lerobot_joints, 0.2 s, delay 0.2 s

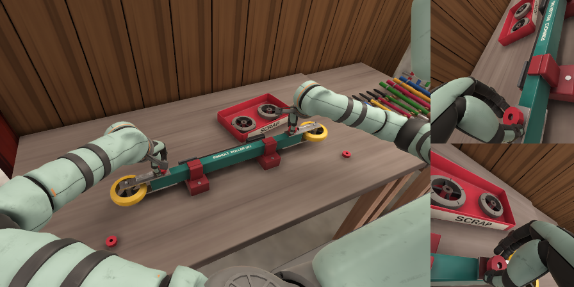R joints 53 45 -39 108 78 -135 132, 537 -227 108, 0 0 -100, 82 -58 0, 25, tips 12 19 105, 18 56 106, 4 57 105. L joints 78 74 -80 104 90 -44 31, 540 224 108, 0 0 -100, -82 57 0, 25, tips 18 -19 105, 17 -56 105, 3 -56 105. Torso joints 242. Base. Camera 40 282 636, 67 -31 -67, -41 -91 1
{"right_j1.pos": 52.9, "right_j2.pos": 45.5, "right_j3.pos": -38.9, "right_j4.pos": 107.9, "right_j5.pos": 77.8, "right_j6.pos": -134.5, "right_j7.pos": 132.3, "right_grip.pos": 31, "right_thumb_x.pos": 12.2, "right_thumb_y.pos": 19.3, "right_thumb_z.pos": 104.8, "right_index_x.pos": 18.1, "right_index_y.pos": 56.3, "right_index_z.pos": 105.5, "right_middle_x.pos": 4.4, "right_middle_y.pos": 56.7, "right_middle_z.pos": 104.9, "left_j1.pos": 77.9, "left_j2.pos": 74.2, "left_j3.pos": -79.7, "left_j4.pos": 104.4, "left_j5.pos": 89.9, "left_j6.pos": -44.5, "left_j7.pos": 30.6, "left_grip.pos": 31, "left_thumb_x.pos": 17.9, "left_thumb_y.pos": -18.9, "left_thumb_z.pos": 104.9, "left_index_x.pos": 17.3, "left_index_y.pos": -56.3, "left_index_z.pos": 105.4, "left_middle_x.pos": 3.3, "left_middle_y.pos": -56.0, "left_middle_z.pos": 105.0, "t1.pos": 242.2, "forward.pos": 0.0, "left.pos": 0.0, "turn_left.pos": 0.0}

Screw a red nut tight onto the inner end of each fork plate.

{"right_j1.pos": 53.4, "right_j2.pos": 46.1, "right_j3.pos": -37.7, "right_j4.pos": 103.0, "right_j5.pos": 71.5, "right_j6.pos": -122.8, "right_j7.pos": 116.7, "right_grip.pos": 37, "right_thumb_x.pos": 13.2, "right_thumb_y.pos": 18.7, "right_thumb_z.pos": 104.3, "right_index_x.pos": 18.1, "right_index_y.pos": 59.9, "right_index_z.pos": 105.5, "right_middle_x.pos": 4.4, "right_middle_y.pos": 60.3, "right_middle_z.pos": 104.9, "left_j1.pos": 79.6, "left_j2.pos": 69.8, "left_j3.pos": -80.2, "left_j4.pos": 100.2, "left_j5.pos": 85.5, "left_j6.pos": -47.5, "left_j7.pos": 41.0, "left_grip.pos": 36, "left_thumb_x.pos": 15.8, "left_thumb_y.pos": -19.3, "left_thumb_z.pos": 103.9, "left_index_x.pos": 17.2, "left_index_y.pos": -60.5, "left_index_z.pos": 105.4, "left_middle_x.pos": 3.3, "left_middle_y.pos": -59.6, "left_middle_z.pos": 105.0, "t1.pos": 242.2, "forward.pos": 0.0, "left.pos": 0.1, "turn_left.pos": 0.0}
